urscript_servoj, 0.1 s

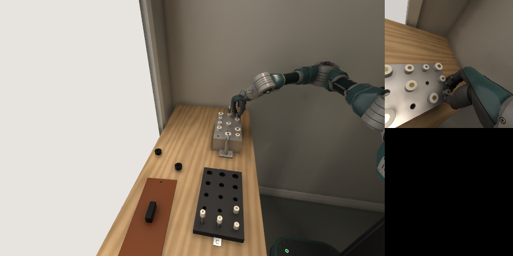R joints 99 83 -99 115 -126 84 -100, 484 -426 949, -1 -1 -100, 68 -74 0, 7, tips 15 34 124, 24 54 125, 5 58 125, -10 43 56, -22 42 51. Torso joints 640. Base. Camera 583 391 1439, 13 -80 -59, -99 -15 -1
servoj([1.7319, 1.4560, -1.7231, 1.9994, -2.1923, 1.4609, -1.7411])
rq_move(235)
set_thumb([0.015, 0.034, 0.124])
set_index([0.024, 0.054, 0.125])
set_middle([0.005, 0.058, 0.125])
set_ring([-0.010, 0.043, 0.056])
set_little([-0.022, 0.042, 0.051])
set_torso([0.640])
set_base([0.000, 0.000, 0.0000])

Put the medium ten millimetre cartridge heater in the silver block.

servoj([1.7218, 1.4560, -1.7273, 1.9991, -2.1998, 1.4502, -1.7334])
rq_move(255)
set_thumb([0.017, 0.048, 0.119])
set_index([0.022, 0.047, 0.122])
set_middle([0.005, 0.050, 0.122])
set_little([-0.021, 0.041, 0.051])
